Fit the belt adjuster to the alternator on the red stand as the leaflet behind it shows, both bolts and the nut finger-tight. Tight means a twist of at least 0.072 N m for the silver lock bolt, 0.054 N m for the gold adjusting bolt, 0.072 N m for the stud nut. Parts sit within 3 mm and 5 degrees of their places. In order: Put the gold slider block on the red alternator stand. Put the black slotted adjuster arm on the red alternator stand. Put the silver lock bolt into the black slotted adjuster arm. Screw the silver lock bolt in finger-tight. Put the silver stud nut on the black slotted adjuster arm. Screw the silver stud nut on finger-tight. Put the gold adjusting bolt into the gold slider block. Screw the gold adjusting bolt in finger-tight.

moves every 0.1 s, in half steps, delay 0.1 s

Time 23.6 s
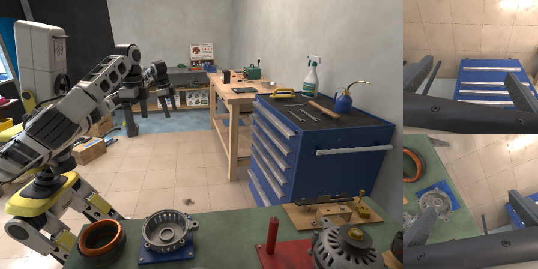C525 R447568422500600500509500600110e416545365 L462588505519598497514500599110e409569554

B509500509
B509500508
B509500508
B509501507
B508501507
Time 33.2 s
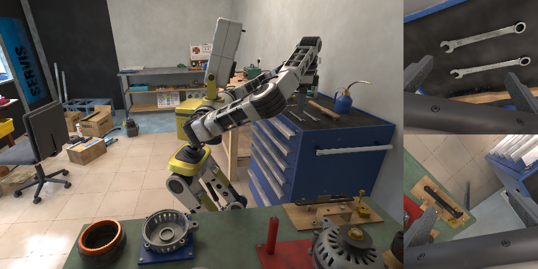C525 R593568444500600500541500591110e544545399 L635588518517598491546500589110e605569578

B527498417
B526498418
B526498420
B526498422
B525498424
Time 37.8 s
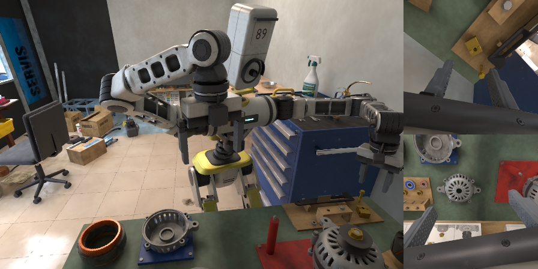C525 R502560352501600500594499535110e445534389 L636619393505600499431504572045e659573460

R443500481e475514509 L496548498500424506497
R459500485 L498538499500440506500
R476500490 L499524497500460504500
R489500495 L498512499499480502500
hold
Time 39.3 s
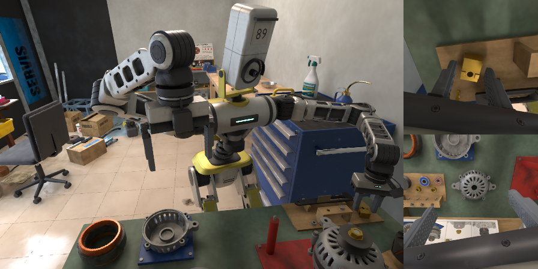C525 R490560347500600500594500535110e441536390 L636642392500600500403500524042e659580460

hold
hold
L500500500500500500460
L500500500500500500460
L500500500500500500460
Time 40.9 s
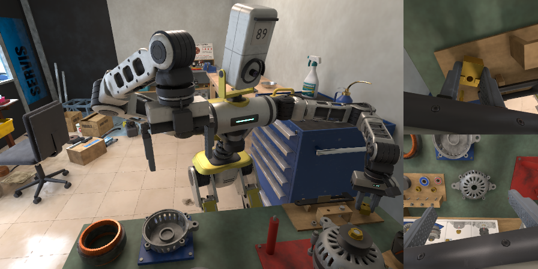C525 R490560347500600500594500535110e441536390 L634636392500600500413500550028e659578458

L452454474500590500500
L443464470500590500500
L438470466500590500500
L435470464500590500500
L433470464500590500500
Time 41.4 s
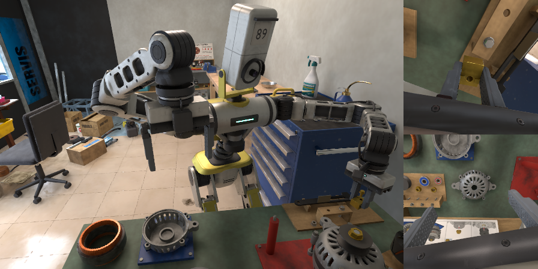C525 R490560347500600500594500535110e441536390 L620625384500600500481500598028e654574445

L433472464500588500500
L435472464499588502500e465484444
L435470464499590502500e460480445
L433472464500590500500
L433472464500590500500
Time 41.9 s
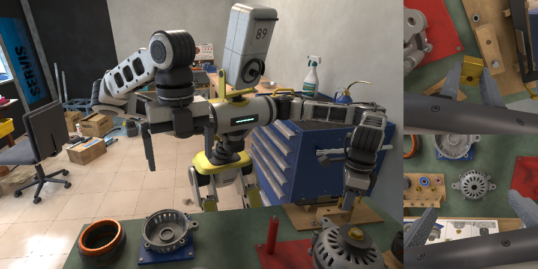C525 R490560347500600500594500535110e441536390 L603618374500600500555500584028e646571432

L435472464500590500500
L438472466498584499500
L451478473497566501500
L466484482499546502500
L484492491500524500500
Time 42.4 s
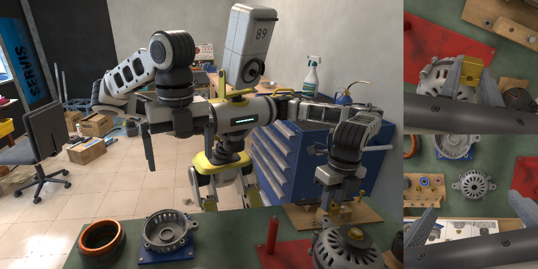C525 R490560347500600500594500535110e441536390 L586611365500600500598500521028e633568419

hold
hold
hold
L500500500500500500500
L500508500
L500520500
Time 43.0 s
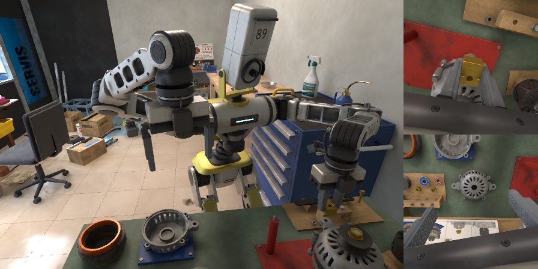C525 R490560347500600500594500535110e441536390 L584610364500600500599500510028e631567417

L502526501
L502524501
L500518500
L500516500
L500512500
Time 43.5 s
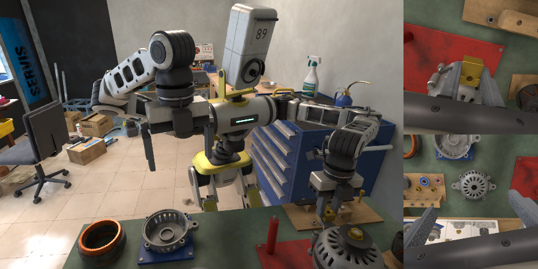C525 R490560347500600500594500535110e441536390 L584616364500600500599500510028e632570418

hold
hold
L500500500502500501515
L500500500502500501510
hold
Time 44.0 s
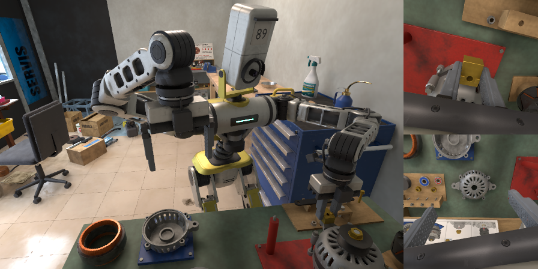C525 R490560347500600500594500535110e441536390 L584617364500600501599500511043e632571417

hold
L500496500
L500474500500494500500
L501450503500484500496
L507446514500460500500
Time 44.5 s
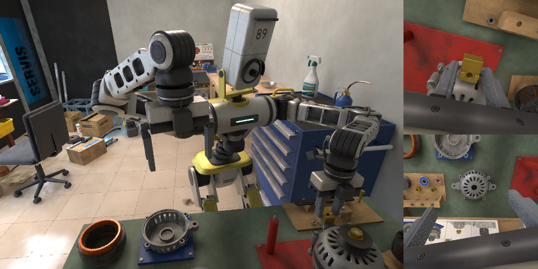C525 R490560347500600500594500535110e441536390 L585612364500600501599500516034e632568417

L517458527500434500496
L529488545500422500500
L538516559501420498497e552500547
L543534570501422498500
L544540572500424500497
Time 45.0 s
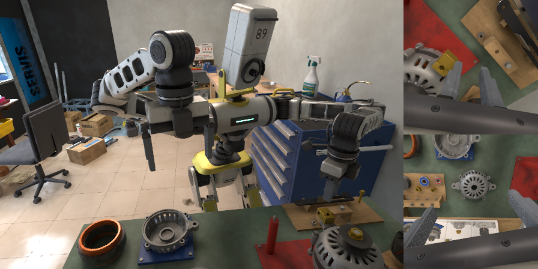C525 R490560347500600500594500535110e441536390 L592609375500600500571500571027e639566425

L546544573500424500500
L546544573502426501497
L543542570502430501500
L538536561500434500500
L527526546500452500500
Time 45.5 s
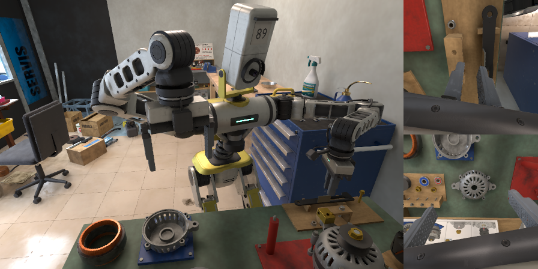C525 R490560347500600500594500535110e441536390 L603621395500600500509500600021e654572444

L516516528502470501500
L508508512503486499500
L503502503
L500500500
hold
L500504500
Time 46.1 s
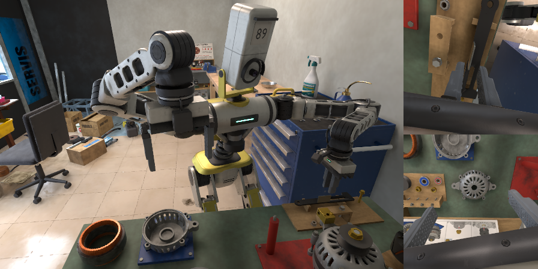C525 R490560347500600500594500535110e441536390 L607624400500600501489499599021e657574452

L500522500
L500540500499500502500
L500542500
L500536500
L500532500e500504500
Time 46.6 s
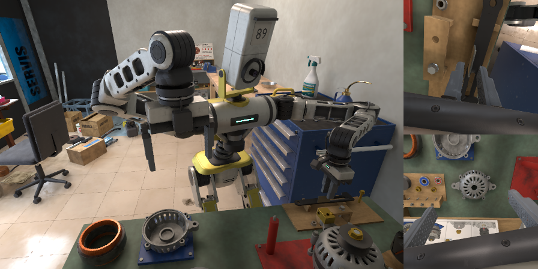C525 R490560347500600500594500535110e441536390 L607632400499600500489499599021e657577452

L500528500
L501516498
hold
hold
L500500500500500500479
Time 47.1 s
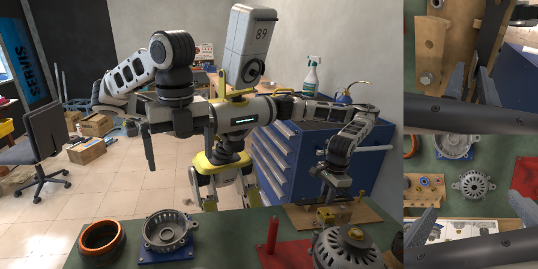C525 R490560347500600500594500535110e441536390 L607637400500600500489500599021e657578452

hold
hold
hold
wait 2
L498470499
L493442495
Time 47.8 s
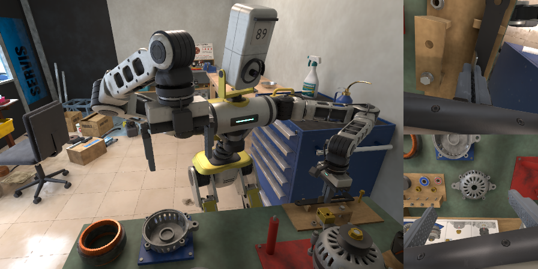C525 R490560347500600500594500535110e441536390 L607636400500600501489499599002e657577452

L477432473
L458436450
L444444436
L440452432
L438456429498500499500
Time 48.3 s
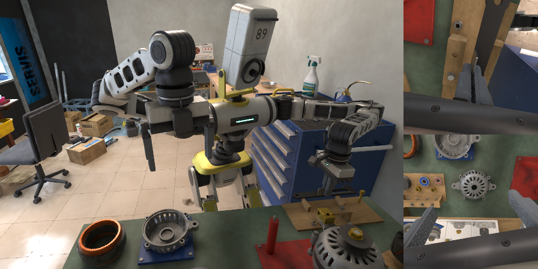C525 R490560347500600500594500535110e441536390 L599621391500600501489499599002e651571440

L437456428
L437454428
L438456429
L438456429
L440460432
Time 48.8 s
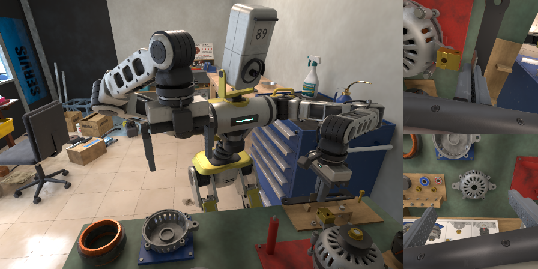C525 R490560347500600500594500535110e441536390 L581609371500600500489499599002e634565419

L453484446
L468510463
L484514481
hold
hold
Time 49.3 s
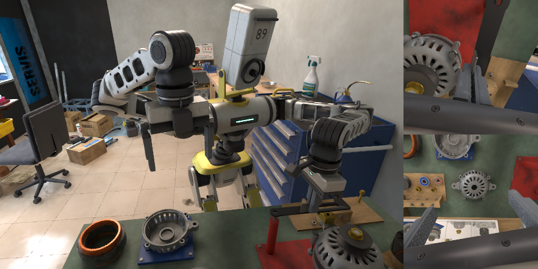C525 R490560347500600500594500535110e441536390 L570606358500600500489500599002e619563410

L502500501
hold
hold
L502500501
L503504499
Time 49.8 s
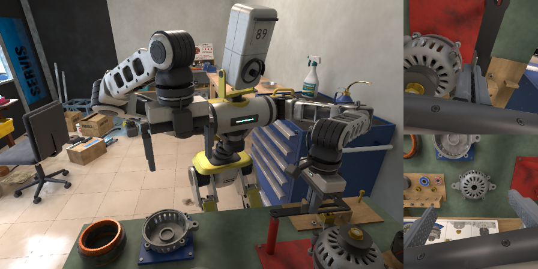C525 R490560347500600500594500535110e441536390 L570606358500600500489500599002e619563410

L501508498
L500508500
L500508500
L500508500
L500510500
